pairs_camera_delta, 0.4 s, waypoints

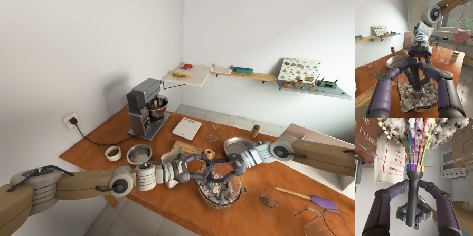R 137 238 554, -86 46 21, 13 61 -78, 13, tips 0 -15 145, 0 15 145. L 117 178 506, 94 -6 33, 30 57 -76, 15, tips 0 15 145, 0 -16 146. Base. Head 1 38. Camera 726, 0 -79 -62

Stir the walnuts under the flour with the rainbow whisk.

R: position x=+46 y=-44 z=+26 rotation rx=+0.4 ry=-0.2 rz=+0.1 grip=-13 thumb thumb_x=+0 thumb_y=+28 thumb_z=-15 index index_x=+0 index_y=-41 index_z=-27 | L: position x=+50 y=-42 z=+24 rotation rx=+0.3 ry=+0.0 rz=+0.1 grip=-15 thumb thumb_x=+0 thumb_y=-29 thumb_z=-16 index index_x=+0 index_y=+43 index_z=-29 | base forward=+0 left=+0 turn_left=+0.0
